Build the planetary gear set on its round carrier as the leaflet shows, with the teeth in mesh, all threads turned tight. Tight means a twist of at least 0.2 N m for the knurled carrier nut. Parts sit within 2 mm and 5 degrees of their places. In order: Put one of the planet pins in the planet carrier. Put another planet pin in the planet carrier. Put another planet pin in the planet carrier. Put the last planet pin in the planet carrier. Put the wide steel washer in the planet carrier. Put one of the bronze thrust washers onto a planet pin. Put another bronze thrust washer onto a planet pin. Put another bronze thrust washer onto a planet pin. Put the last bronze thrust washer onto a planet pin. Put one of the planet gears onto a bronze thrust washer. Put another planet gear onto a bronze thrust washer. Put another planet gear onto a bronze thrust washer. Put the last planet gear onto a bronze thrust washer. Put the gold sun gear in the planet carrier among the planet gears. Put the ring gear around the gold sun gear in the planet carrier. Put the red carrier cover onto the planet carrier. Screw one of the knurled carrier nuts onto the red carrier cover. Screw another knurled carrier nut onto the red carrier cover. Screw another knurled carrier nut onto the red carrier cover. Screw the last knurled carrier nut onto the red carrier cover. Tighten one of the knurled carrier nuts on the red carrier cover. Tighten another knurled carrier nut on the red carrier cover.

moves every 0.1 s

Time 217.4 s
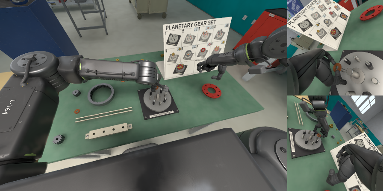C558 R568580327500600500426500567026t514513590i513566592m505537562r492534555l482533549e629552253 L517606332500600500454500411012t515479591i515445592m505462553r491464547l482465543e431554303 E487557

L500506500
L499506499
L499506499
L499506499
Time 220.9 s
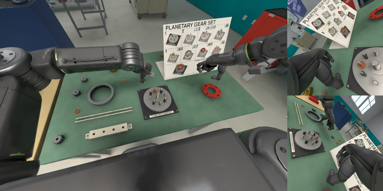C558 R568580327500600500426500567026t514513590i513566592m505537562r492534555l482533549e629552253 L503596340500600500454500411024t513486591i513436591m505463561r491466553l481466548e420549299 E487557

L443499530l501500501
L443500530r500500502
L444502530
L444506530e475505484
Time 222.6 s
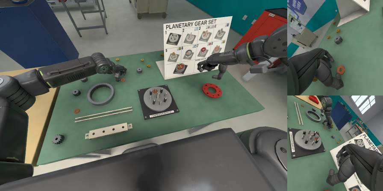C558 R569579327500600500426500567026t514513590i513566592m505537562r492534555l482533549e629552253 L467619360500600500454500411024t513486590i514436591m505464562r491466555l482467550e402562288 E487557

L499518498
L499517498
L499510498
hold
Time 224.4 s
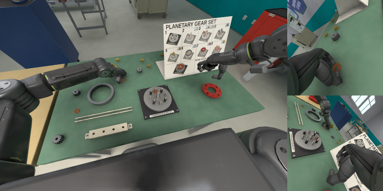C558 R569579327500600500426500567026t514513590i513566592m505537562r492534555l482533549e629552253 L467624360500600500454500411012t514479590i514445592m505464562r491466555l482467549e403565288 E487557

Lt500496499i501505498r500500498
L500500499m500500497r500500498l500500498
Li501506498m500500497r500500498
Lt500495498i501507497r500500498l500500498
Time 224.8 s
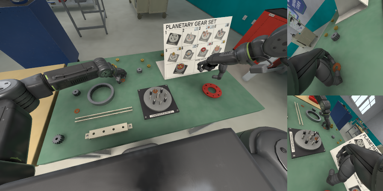C558 R569579327500600500426500567026t514513590i513566592m505537562r492534555l482533549e629552254 L467624360500600500454500411012t514479591i515444592m505464557r491466552l482467547e403565288 E487557

Lm500500497r500500498l501499498
hold
L499499499m500500498r500500498l500499498
L499494499
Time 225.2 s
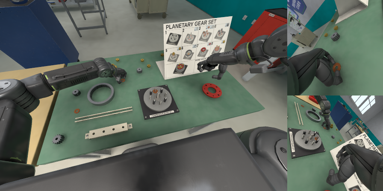C558 R569579327500600500426500567026t514513590i513566592m505537562r492534555l482533549e629552253 L467624360500600500454500411012t514479591i514444592m505464555r492466550l482466545e403565288 E487557

L499488499m500499498r500499498l500500498e499492500
L500482499e499487501
L500479499
L501474498
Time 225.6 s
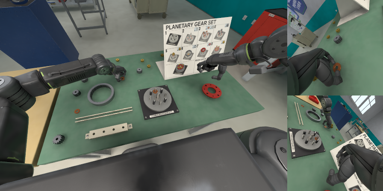C558 R569579327500600500426500567026t514513590i513566592m505537562r492534555l482533549e629552253 L467619360500600500454500411012t515479591i514445592m505463553r492465548l482466543e402562288 E487557

L503468497500501500500r500499499l500499500
L511459492500502500500
L522453486500504500500
L534457479500506500500
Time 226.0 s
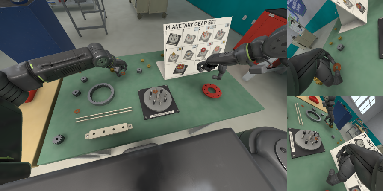C558 R569579327500600500426500567026t514513590i513566592m505537562r492534555l482533549e629552253 L472605357500600500452500412012t515478591i514445592m505463553r492465547l482465543e402556288 E487557

L544466474500507500500
L551479470500508500500e519486513
L555489467500509500500e525490516
L556495466500509500500e527493516
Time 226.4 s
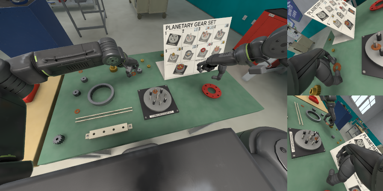C558 R568580327500600500426500567026t514513590i513566592m505537562r492534555l482533549e629552253 L490598347499600501443500418012t515478591i514445592m505463553r492465547l482465543e408551293 E487557

L556498466500509499500
L556499466500509499500
L556499466500509499500
L556500466499509500500
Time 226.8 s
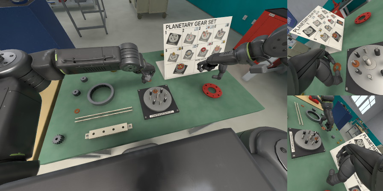C558 R568579327500600500426500567026t514513590i513566592m505537562r492534555l482533549e629552253 L510597335500600501435500424012t515478591i514445592m505463553r492465547l482465543e419550299 E487557

L555501466500509500500
L552506468500509500500
L546513472500508499500e537505509
L530519481e527510506
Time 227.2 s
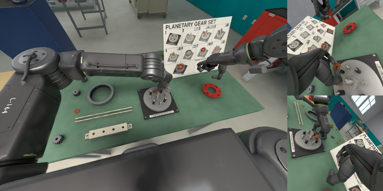C558 R568579327500600500426500567026t514513590i513566592m505537562r492534555l482533549e628552253 L528600325499600500427500431012t515478591i514445592m505463553r492465547l482465543e434552303 E487557

L515522489e514511503
L504516495500501499500t498496498r500499499e506510501
L500508498e502507500
hold
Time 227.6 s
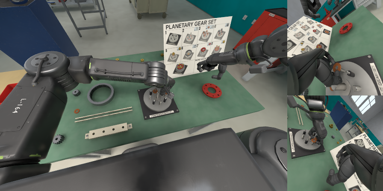C558 R568579327500600500426500567026t514513590i513566592m505537562r492534555l482533549e629552253 L530605323500600500427500432012t514478591i514445592m505463553r492464547l482465543e437554304 E487557

hold
Li501506498
Lt500499499i501504499m500500501r500501501l500500501
L499501500m500500502r500501502
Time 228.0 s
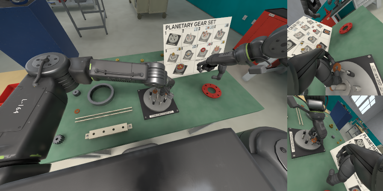C558 R568579327500600500426500567026t514513590i513566592m505537562r492534555l482533549e628552253 L530606324500600500427500432012t514478591i515445592m505463553r492464547l482465543e437555304 E487557

L499504500m500500503r500501503l501501502
L499506500
L499506500
L499506499
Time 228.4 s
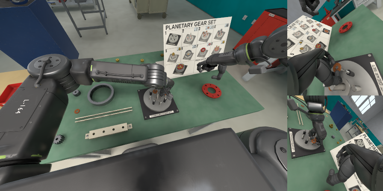C558 R568579327500600500426500567026t514513590i513566592m505537562r492534555l482533549e628552253 L530608324500600500427500432012t514479591i515445592m505463556r492465550l482466545e437556304 E487557

L499506499
L500506498
L500506499
L500506499
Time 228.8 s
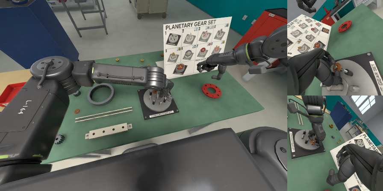C558 R568579327500600500426500567026t514513590i513566592m505537562r492534555l482533549e628552253 L530610324500600500427500432012t514479591i515445592m505463556r492465550l482466545e437558304 E487557

L499506499
hold
hold
hold
hold
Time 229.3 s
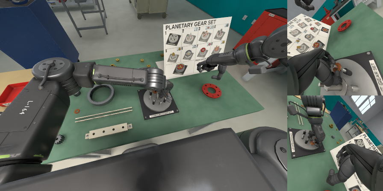C558 R568579327500600500426500567026t514513590i513566592m505537562r492534555l482533549e628552253 L530612324500600500427500432012t514479591i515445592m505463556r492465550l482466545e437559304 E487557

Li500502499
Lt500500501i500501500
Lt500501500i500499500
Lt500502500i500498500
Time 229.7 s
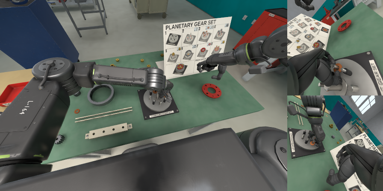C558 R568579327500600500426500567026t514513590i513566592m505537562r492534555l482533549e628552253 L530612324500600500427500432013t514479591i515445592m505463556r492465550l482466545e437559304 E487557

Lt500504500i500495500m500500501r500500501l500500501
Lt500502500i499496500m500501503r500501502
Lm500500504r500502503
Lt500499499m500500504r500502503l500500501
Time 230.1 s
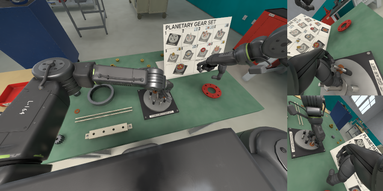C558 R568579327500600500426500567026t514513590i513566592m505537562r492534555l482533549e628552253 L530612324500600500427500432017t514482591i514440592m505463559r492466552l482466546e437559304 E487557

Li500500499m500500503l500500501
Lm500500502r500500502l500500501
Ll500500501
Ll500500501
Lr500499502l500501503
hold
L499495499
L499486499r499499501
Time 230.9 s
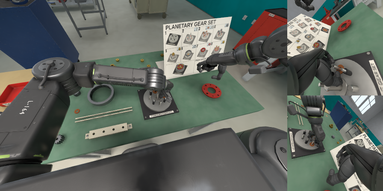C558 R568579327500600500426500567026t514513590i513566592m505537562r492534555l482533549e628552253 L530611324500600500427500432016t514481590i514440591m505463562r492466556l482467550e437559304 E487557

L499476499r499500500
L500469499
L494466498t499505500i499495500m500500501e495477499
L484467497500499500500e485478497
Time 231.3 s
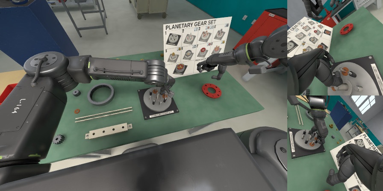C558 R568579327500600500426500567026t514513590i513566592m505537562r492534555l482533549e628552253 L530602324500600500427500432018t514482590i514440591m505463562r491466556l482467550e437553304 E487557

L469474494500497500500r501500500
L453485492500496500500t500502500
L441494490500495501500
L436499489500495501500
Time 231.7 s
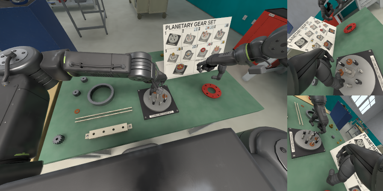C558 R568580327500600500426500567026t514513590i513566592m505537562r492534555l482533549e628552253 L516596322500600501429501429024t513486590i513435591m505463563r492466556l482467550e423549300 E487557

L434500488499494500500e443499472
L434500488499494500500e441499466
L434500488499494501500e442499461
L434500488499495501500e447499456
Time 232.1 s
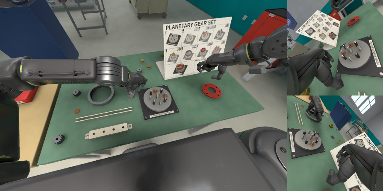C558 R568580327500600500426500567026t514513590i513566592m505537562r492534555l482533549e629552253 L493595318501600501435501424024t513486590i513435591m505463563r492466556l482467550e402549289 E487557

L435501489499495501500
L434501489500495501500
L434500489500494500500
L434500489500494500500
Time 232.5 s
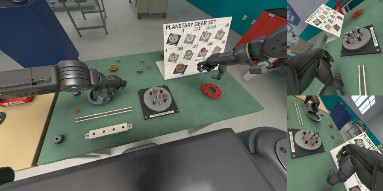C558 R569579327500600500426500567026t514513590i513566592m505537562r492534555l482533549e629552253 L471595315500600501439501420024t513486590i513435591m505463563r492466556l482467550e385550270 E487557

L434500488499494501500
L434501488499495501500
L434501489499495501500
L435500489499494500500
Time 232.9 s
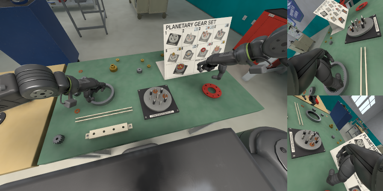C558 R569579327500600500426500567026t514513590i513566592m505537562r492534555l482533549e629552254 L448595311500600501445501417024t513486590i513435591m505463563r492466556l482467550e375552246 E487557

L435501489500494501500
L435503489500494501500
L437511489500495501500
L442522490499495500500
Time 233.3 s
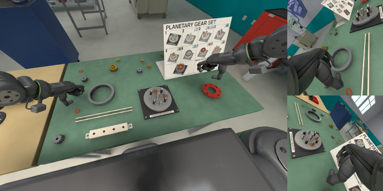C558 R569579327500600500426500567026t514513590i513566592m505537562r492534555l482533549e629552254 L425597308500600501451501413024t513486590i513435591m505463563r492466556l482467550e372554225 E487557

L454535492499496500500
L470547495
L484548497
L494541498
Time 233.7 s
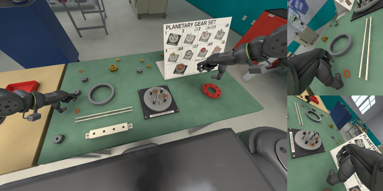C558 R569579327500600500426500567026t514513590i513566592m505537562r492534555l482533549e629552254 L412611306501600500454500411024t513486590i513435591m505463563r492466556l482467550e373555218 E487557

L499526498
L500513498
hold
hold
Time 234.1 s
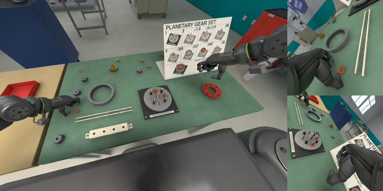C558 R569579327500600500426500567026t514513590i513566592m505537562r492534555l482533549e629552254 L412618306500600500454500411024t513486590i513435591m505463563r492466556l482467550e373556219 E487557

hold
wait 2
L501500500
hold
hold
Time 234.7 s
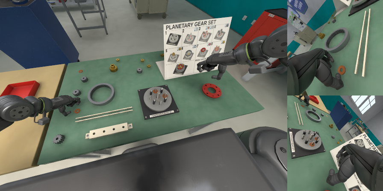C558 R569579327500600500426500567026t514513590i513566592m505537562r492534555l482533549e629552254 L412618306500600500454500411024t513486590i513435591m505463563r492466556l482467550e373556219 E487557

hold
L500506498
L500514497
L500518497501499500500
L501517498
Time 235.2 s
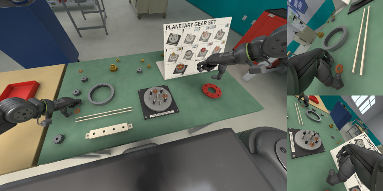C558 R569579327500600500426500567026t514513590i513566592m505537562r492534555l482533549e629552254 L412622305500600500454500411024t513486590i513435591m505463563r492466556l482467550e373557220 E487557

L501510499
hold
L500501499
hold
Lt501496500i501505500
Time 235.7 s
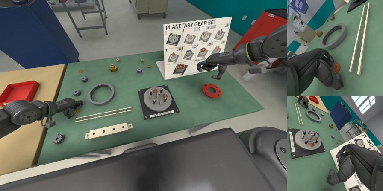C558 R569579327500600500426500567026t514513590i513566592m505537562r492534555l482533549e629552254 L412625305500600501455501411024t513486590i513435591m505463563r492466556l482467550e373557220 E487557

hold
hold
Lt500498500i500505500
Lt500498500
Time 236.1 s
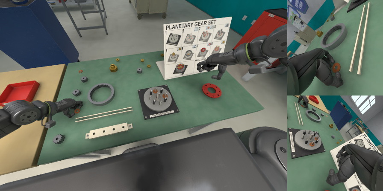C558 R569579327500600500426500567026t514513590i513566592m505537562r492534555l482533549e629552254 L412625305500600501455501411018t514482590i514441591m505463563r492466556l482467550e373557220 E487557

Li500504500
Lt500497500i500504500
Lt500496500i500504500
Li500504500
Lt500499500i500501500
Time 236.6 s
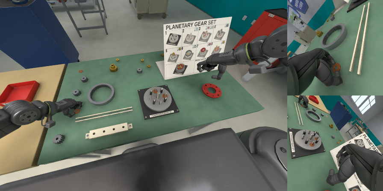C558 R569579327500600500426500567026t514513590i513566592m505537562r492534555l482533549e629552254 L412625305500600501455501411013t514479591i514445592m505463563r492466556l482467550e373557220 E487557

Lt501497498i501504498m500500498r500500498l501500498
Lm500500497
Lt501495498i501505498r500500497
Li501506498m500500497l500500498
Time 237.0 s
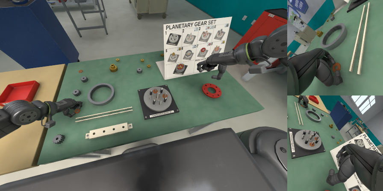C558 R569579327500600500426500567026t514513590i513566592m505537562r492534555l482533549e629552254 L412625305500600501455501411012t515479591i515444591m505463560r492466553l483467548e373557220 E487557

Lm500500497r500500498l500500498
Lt500495498r499500498
Lm500500497r499500498l500500498
hold
L500497499m500500498r500500498l501499498
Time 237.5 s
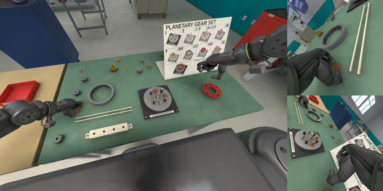C558 R569579327500600500426500567026t514513590i513566592m505537562r492534555l482533549e629552254 L412625305500600501455501411012t515478591i515444592m505463556r491466551l482467545e373557220 E487557

L500491499m500500498r500499498
L500484499
L500481499i501507497m500499498r500499498l500499499
L501476500
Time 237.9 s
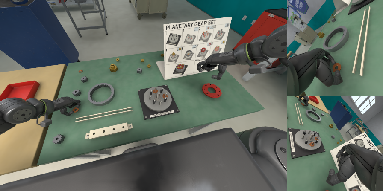C558 R569579327500600500426500567026t514513590i513566592m505537562r492534555l482533549e629552254 L412620305500600501455501411012t515478591i515445592m505462554r492465549l482466544e373557219 E487557

L502470500
L509462501500501500500
L521455502499503500500
L535455504500504500500
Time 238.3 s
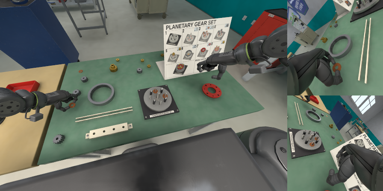C558 R569579327500600500426500567026t514513590i513566592m505537562r492534555l482533549e629552254 L417606306500600500453500412012t515478591i515445592m505462553r492465548l482465544e373555219 E487557

Re499500500 L548462506500505500500e498493532
L557475507500506500500
L563486508500506500500
L565494508500507500500
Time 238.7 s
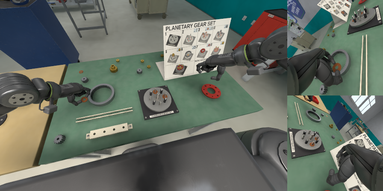C558 R569581327500600500426500567026t514513590i513566592m505537562r492534555l482533549e629553254 L436599309499600500447500415012t515478591i515445592m505462553r492465548l482465544e372555232 E487557

L566497508500507499500
L566499508500507499500
L567500507500507499500
L567500507501507499500
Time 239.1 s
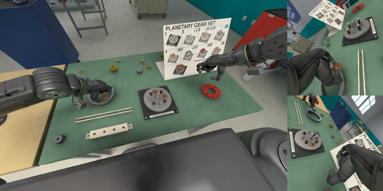C558 R569580327500600500426500567026t514513590i513566592m505537562r492534555l482533549e629553254 L460599312500600500440499420012t515478591i515445592m505462553r492465548l482465544e378556256 E487557

L566499508501507499500
Re499500500 L566499508501507500500e542479563
L566499508500507500500e546475559
L565499508501507500500
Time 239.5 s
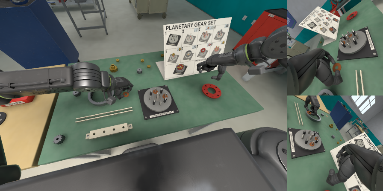C558 R569580327500600500426500567026t514513590i513566592m505537562r492534555l482533549e629552254 L483598315499600500433499425012t515478591i515445592m505462553r492465548l482465544e392552279 E487557

L565499508500506499500
L563502508501506499500
L559509508501506499500
L545516506501505499500e541511524
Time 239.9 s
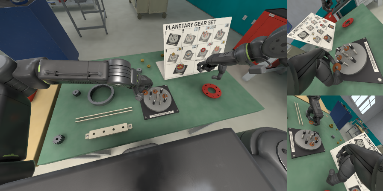C558 R568579327500600500426500567026t514513590i513566592m505537562r492534555l482533549e629552254 L505600318499600500428499431012t515478591i515445592m505462553r492465548l482465544e411551295 E487557

L526522503e526512513
L510520501e511511505
Re499498501 L501513499t499496498r500499499l500499499
hold
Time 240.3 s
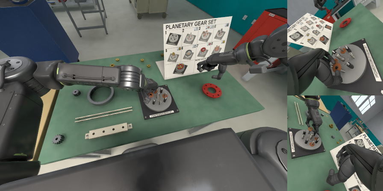C558 R568579327500600500426500567026t514513590i513566592m505537562r492534555l482533549e629552254 L510605319500600500427500432012t515478591i515445592m505462553r492465548l482465543e417555298 E487557

hold
hold
hold
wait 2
L498499499
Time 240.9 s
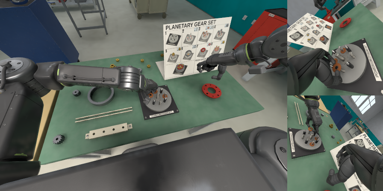C558 R568580327500600500426500567026t514513590i513566592m505537562r492534555l482533549e629552253 L510606319500600500427500432012t514478591i515445592m505462553r492464547l482464543e417555298 E487557

hold
hold
L499500499
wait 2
L499500499497500498500
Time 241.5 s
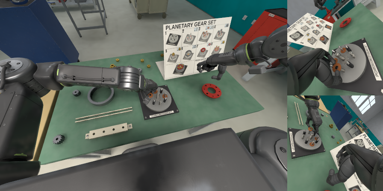C558 R568580327500600500426500567026t514513590i513566592m505537562r492534555l482533549e629552253 L510606319500600500427500432012t514478591i515445592m505462553r492464547l482464543e417555298 E487557

L499501500492500493500
L499502500490500491500
L499503500492500492500
L499504500
